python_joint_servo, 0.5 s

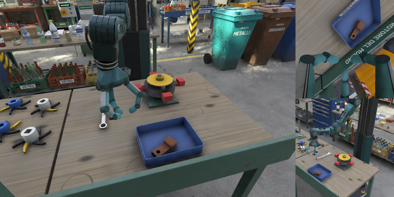R joints -6 34 64 -8 -109 -37, 597 79 152, 35 30 -89, 67 58 46, 36, tips 0 -26 136, 23 13 136, -22 13 136. Torso joints 811. Base. Camera 977 187 478, -82 -7 -57, -7 100 -3
arm.servo_j([-0.106, 0.601, 1.123, -0.135, -1.900, -0.642])
arm.gripper.move(0.036)
arm.move_thumb(0.000, -0.026, 0.136)
arm.move_index(0.023, 0.013, 0.136)
arm.move_middle(-0.022, 0.013, 0.136)
torso.move(0.811)
base.move(0.000, 0.000, 0.000)

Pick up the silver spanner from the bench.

arm.servo_j([0.083, 0.494, 1.090, 0.166, -1.890, -0.044])
arm.move_thumb(0.000, -0.027, 0.136)
arm.move_index(0.023, 0.013, 0.137)
